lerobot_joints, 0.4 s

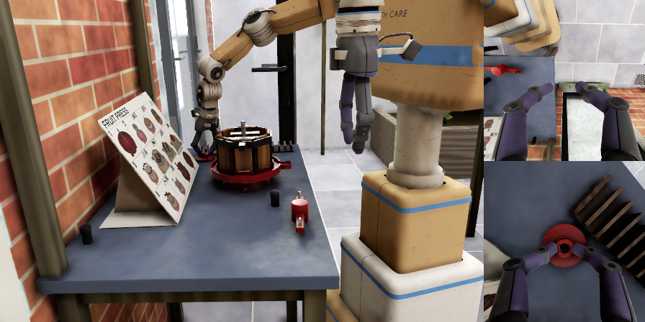R joints 77 48 -123 54 -46 1 -100, 424 -578 26, 11 -24 -97, -91 -42 0, 19, tips 0 -18 145, 0 18 145. L joints 124 36 -115 129 -70 18 76, 310 244 276, 0 0 -100, 24 97 0, 31, tips 0 24 146, 0 -24 146. Torso joints 591. Base. Camera 602 753 441, -22 -92 -32, -97 25 -5
{"right_j1.pos": 77.1, "right_j2.pos": 48.0, "right_j3.pos": -122.7, "right_j4.pos": 53.8, "right_j5.pos": -46.2, "right_j6.pos": 0.8, "right_j7.pos": -100.0, "right_grip.pos": 15, "right_thumb_x.pos": 0.0, "right_thumb_y.pos": -18.0, "right_thumb_z.pos": 145.0, "right_index_x.pos": 0.0, "right_index_y.pos": 17.9, "right_index_z.pos": 145.5, "left_j1.pos": 124.4, "left_j2.pos": 36.4, "left_j3.pos": -115.1, "left_j4.pos": 129.2, "left_j5.pos": -69.9, "left_j6.pos": 18.5, "left_j7.pos": 76.4, "left_grip.pos": 25, "left_thumb_x.pos": 0.0, "left_thumb_y.pos": 24.2, "left_thumb_z.pos": 146.3, "left_index_x.pos": 0.0, "left_index_y.pos": -23.5, "left_index_z.pos": 146.4, "t1.pos": 590.9, "forward.pos": 0.0, "left.pos": 0.0, "turn_left.pos": 0.0}

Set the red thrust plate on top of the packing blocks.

{"right_j1.pos": 84.0, "right_j2.pos": 52.0, "right_j3.pos": -122.1, "right_j4.pos": 62.7, "right_j5.pos": -51.9, "right_j6.pos": -2.4, "right_j7.pos": -99.4, "right_grip.pos": 4, "right_thumb_x.pos": 0.0, "right_thumb_y.pos": 5.4, "right_thumb_z.pos": 134.0, "right_index_x.pos": 0.0, "right_index_y.pos": -16.1, "right_index_z.pos": 127.6, "left_j1.pos": 124.4, "left_j2.pos": 36.4, "left_j3.pos": -115.1, "left_j4.pos": 129.2, "left_j5.pos": -69.9, "left_j6.pos": 18.4, "left_j7.pos": 76.4, "left_grip.pos": 25, "left_thumb_x.pos": 0.0, "left_thumb_y.pos": 24.5, "left_thumb_z.pos": 146.3, "left_index_x.pos": 0.0, "left_index_y.pos": -23.8, "left_index_z.pos": 146.4, "t1.pos": 591.0, "forward.pos": 0.0, "left.pos": 0.1, "turn_left.pos": 0.0}
